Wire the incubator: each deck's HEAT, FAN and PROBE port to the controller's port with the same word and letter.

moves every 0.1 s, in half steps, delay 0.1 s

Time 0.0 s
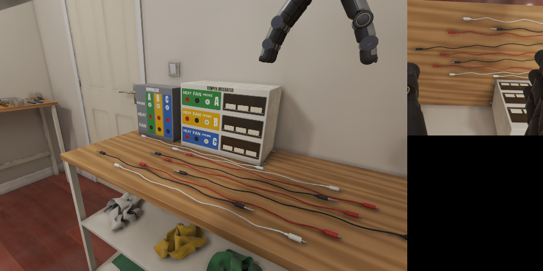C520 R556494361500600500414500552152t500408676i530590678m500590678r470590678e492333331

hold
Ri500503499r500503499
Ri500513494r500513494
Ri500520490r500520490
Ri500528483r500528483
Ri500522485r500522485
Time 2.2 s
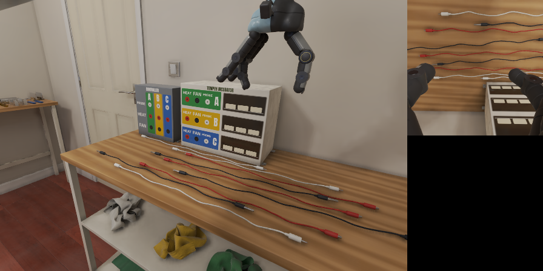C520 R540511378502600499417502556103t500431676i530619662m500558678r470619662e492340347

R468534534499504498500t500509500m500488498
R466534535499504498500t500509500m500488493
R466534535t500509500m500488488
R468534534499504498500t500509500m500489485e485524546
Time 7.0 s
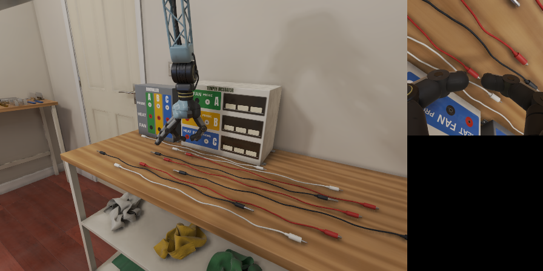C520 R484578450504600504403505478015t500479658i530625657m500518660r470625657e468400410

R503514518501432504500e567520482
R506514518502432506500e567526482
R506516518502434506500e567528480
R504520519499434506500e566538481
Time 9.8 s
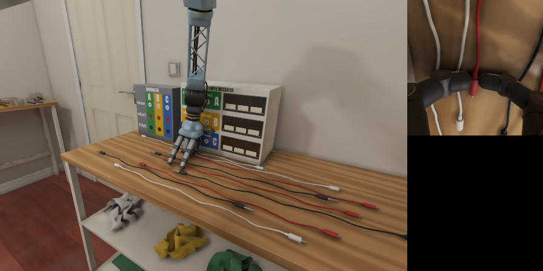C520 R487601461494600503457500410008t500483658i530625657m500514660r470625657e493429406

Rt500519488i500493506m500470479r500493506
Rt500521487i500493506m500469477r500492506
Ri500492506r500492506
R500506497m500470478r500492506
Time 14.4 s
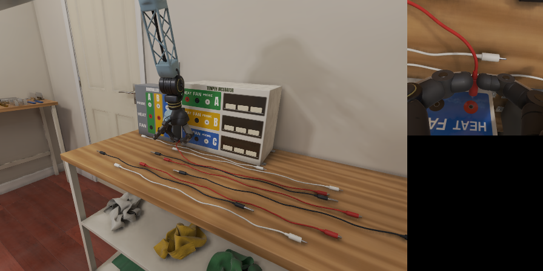C520 R472590476509598518411500545003t500485657i530626655m500512659r470626655e449417418

hold
R502500503
R508500511500502500500
R513500518
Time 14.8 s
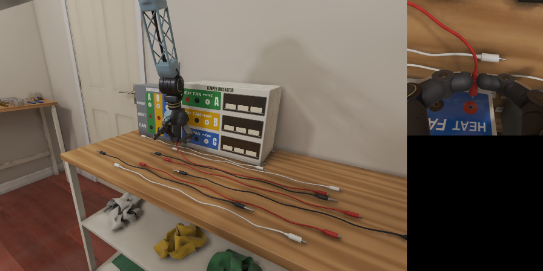C520 R472590476509598518411500545003t500485657i530626655m500512659r470626655e449417418

R513500520e495514504
R510500517
R508500514
R510500513
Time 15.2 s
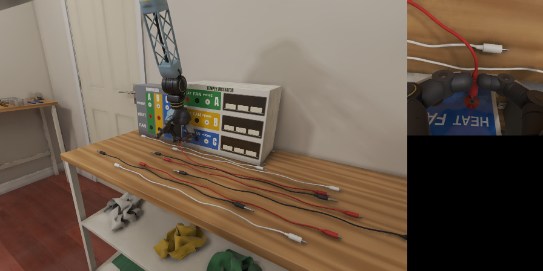C520 R474590480509598517411500546003t500485657i530626655m500512659r470626655e449419419

R510500513
R507498512502500499500
R504494509506498495500
R504490509511496494500
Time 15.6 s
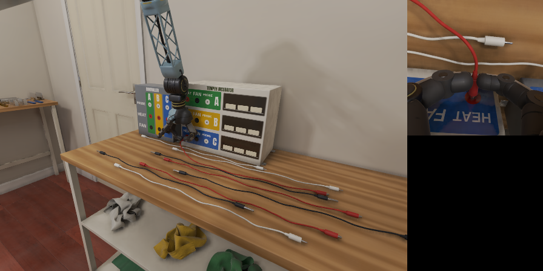C520 R476590482509598517411500546003t500485657i530626655m500512659r470626655e449420419

R506486511511496494500
R506486515508496497500
R508488517
R510488520
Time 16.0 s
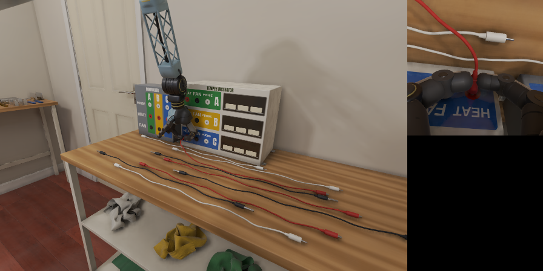C520 R476589483512597523410500544004t500485657i530626655m500512660r470626655e449419419

R509490518
R509490518
hold
R508492517
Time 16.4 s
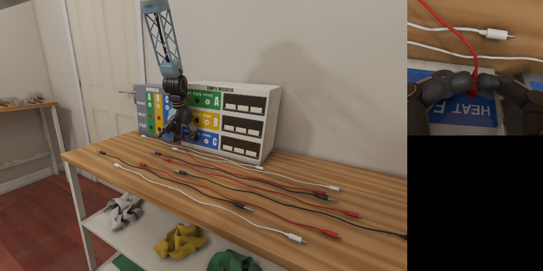C520 R477589483511597523410500543004t500485658i530626655m500512660r470626655e450419418

R504496512
R502498509
hold
hold
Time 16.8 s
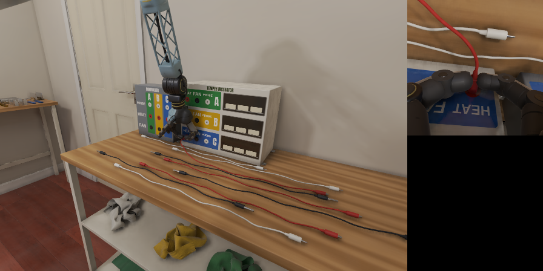C520 R477589483512596524410500543004t500485658i530626655m500512660r470626655e450419418

R502498506t500512493m500481488
R501498502t500501499m500497499
Rt500499500m500500501
R500496500500498500500m500501500
R493478488498488501500t500499500
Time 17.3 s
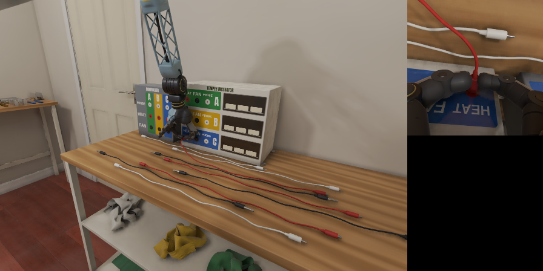C520 R477589483512596524410500543006t500483658i530626655m500513660r470626655e450419418

R487460472497476502500m500500499
R482454463495456504500t500495499m500504499
R479466458492440503500t500496500i500499501m500505500r500499501
R477478460491432502500
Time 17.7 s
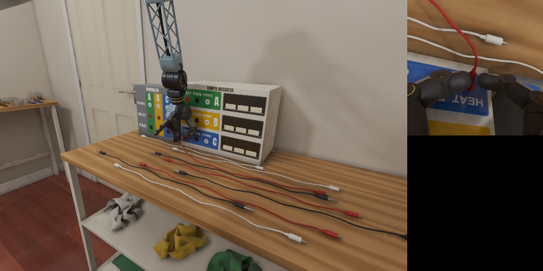C520 R474582479507597524403500526008t500482658i530626655m500514660r470626655e457410416

R474484462491430502500
R469490466490430500500i500499501r500499501
R467492470490432500500
R464498475492432499500
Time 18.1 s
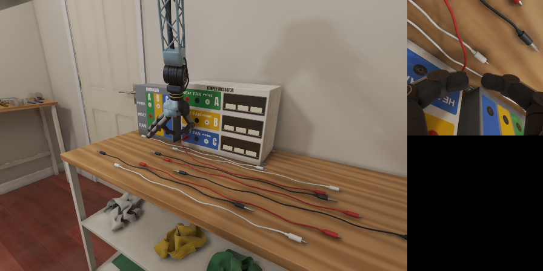C520 R469579471497598518403501477015t500479658i530625656m500518660r470625656e469405411

R462500476490432497500e510502497
R458506477492432496500e495508504
R456514478494434495500
R455526476494438495500
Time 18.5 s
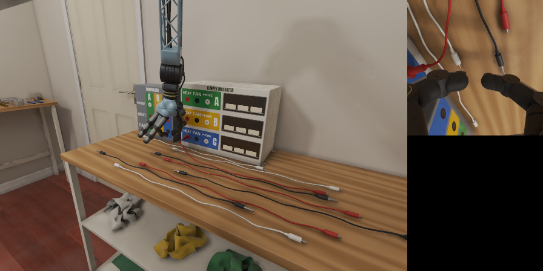C520 R460579466492599510426500433016t500479658i530625657m500518660r470625657e472405410

R456534478495448496500
R464534482498470497500
R478530487499490498500
R490516493
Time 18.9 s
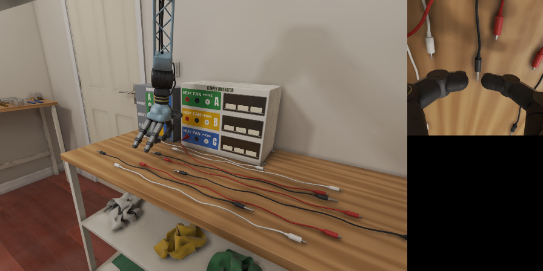C520 R452585461493600503455500411016t500479658i530625657m500518660r470625657e468410413

R498506497
hold
R499500498
hold
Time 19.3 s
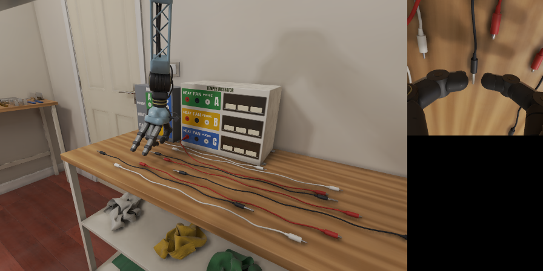C520 R450587460493600503455500411016t500479658i530625657m500518660r470625657e466412414

hold
R501524502500492500500
R502550503500486500500
R503562500500488500500
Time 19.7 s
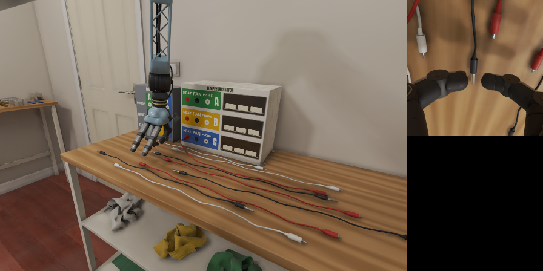C520 R450589460493600503457500410016t500479658i530625657m500518660r470625657e467413414

R501554502502492499500
R500540500
R500528500
hold
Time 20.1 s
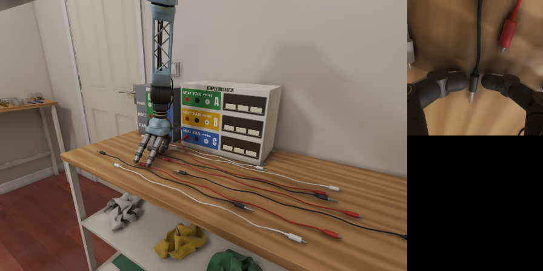C520 R450600460493600503463500407016t500479658i530625657m500518660r470625657e467424416

R500504500500500500500
Rt500500501m500501501
Ri500499501
Rt500501501m500499501
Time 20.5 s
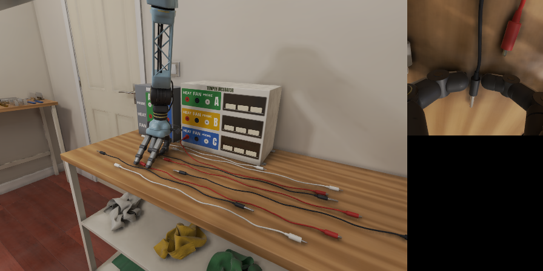C520 R451601461493600502463500407015t500479657i530626656m500518659r470625657e467426416

Rt500504501m500496501
R500506497
Rt500504501m500496501
Rt500500501m500500501
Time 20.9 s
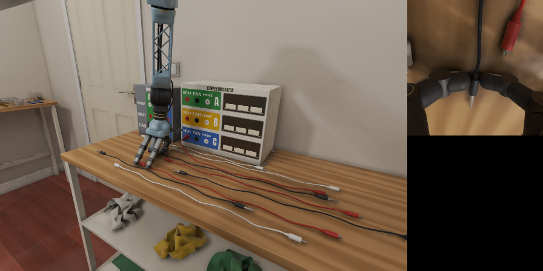C520 R451601461493600503463500407010t500482657i530626656m500515660r470625657e467425416

Rt500506497i500497502m500488494r500497503
Rt500514491i500494505m500476484r500493506
Rt500520487i500492507m500468476r500493506
Ri500493506r500493506
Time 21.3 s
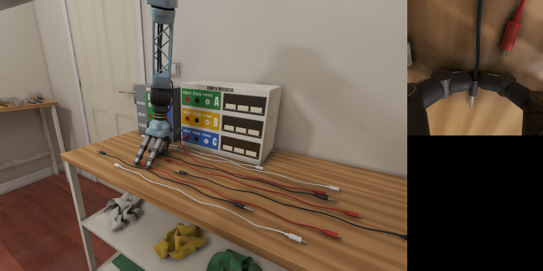C520 R451602461493600502463500407005t500484656i530625657m500512659r470623659e467426416

R500504500t500520488i500493506m500470478r500492506
R500506500i500493506r500492506
Ri500493506r500492506
Ri500493506m500469478r500492506
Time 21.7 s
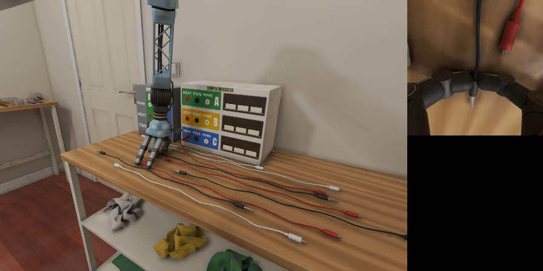C520 R450602460493600501463499407004t500485656i530623658m500512658r470617664e468426416

R501498502
R503488500
R503472500t500520487i500492506r500493505
R504460499i500492506
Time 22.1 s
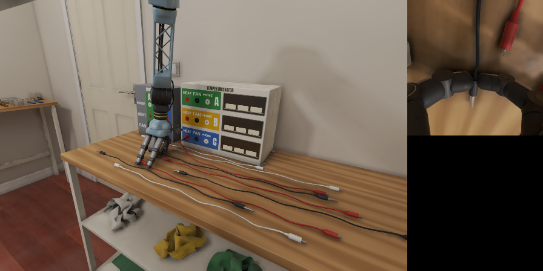C520 R451601460493600501463498407004t500485656i530620661m500512659r470612667e468425415

R504460499i500492506m500468477
R503470498502502499500i500492505
R502484499i500492505
R500494500500500500500i500493504
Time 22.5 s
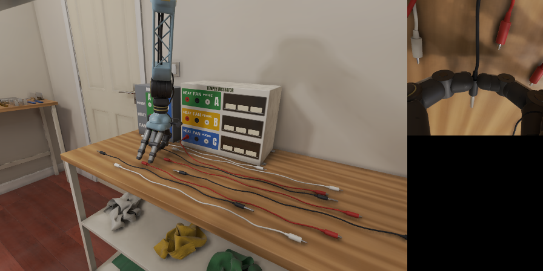C520 R451593460494600503462500407003t500485656i530610668m500512659r470608670e468418414

Ri500492504
R502500499
Ri500494503
Ri500517489r500508494
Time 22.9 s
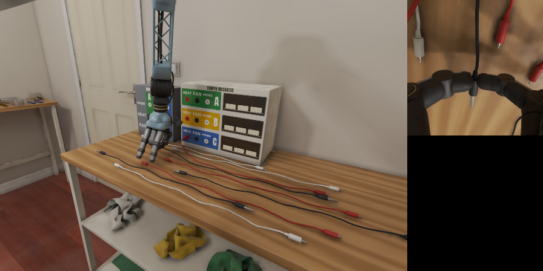C520 R452593460494600503462500407003t500485657i530601674m500512659r470608671e468417414

Ri500520487r500509493
Ri500520487r500510492
Ri500514489r500513489
Rr500511491
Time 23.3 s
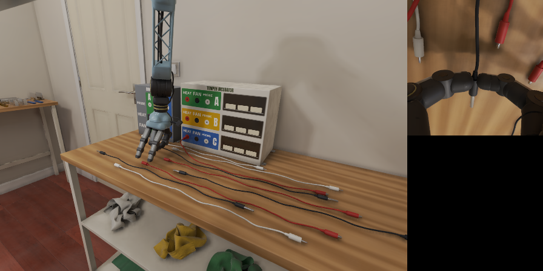C520 R452593460494600503462500407003t500485657i530618663m500512659r470615665e468417414

hold
Ri500502498
hold
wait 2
R504476499498512501500
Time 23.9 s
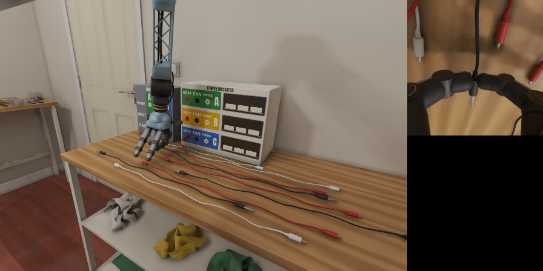C520 R451593460494600503462500407003t500485657i530626656m500512659r470626656e468417414

R510456497495526504500e504462492
R523452498494544505500e516462488
R532468496490556507500
R538482494489562508500
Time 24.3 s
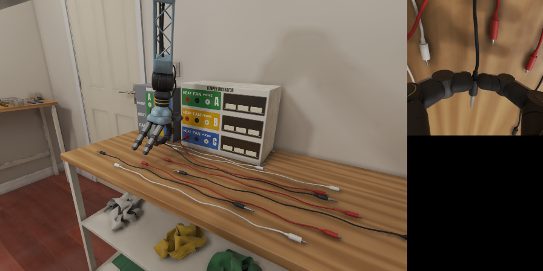C520 R454586460492600502447497415003t500485657i530626656m500512659r470626656e469411413

R541488494490564510500
R538494494491564512500
R538498494494564512500
R541502494494564512500
